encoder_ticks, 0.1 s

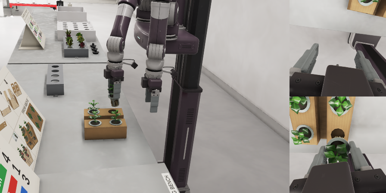R joints -64 63 22 55 0 41 48, 283 265 151, 0 -1 -100, 27 -96 1, 53. L joints 70 10 68 95 3 6 -72, 148 428 170, 1 -1 -100, 0 -100 1, 87. Torso joints 882. Base. Camera 432 1562 704, -20 -90 -39, -98 19 7
1324,2764,2296,2669,2047,2512,2598,53,2840,2165,2825,3133,2080,2120,1225,87,882,0,0,2048

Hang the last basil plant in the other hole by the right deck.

1325,2766,2295,2668,2047,2513,2597,51,2838,2166,2824,3133,2078,2120,1228,87,882,0,0,2048
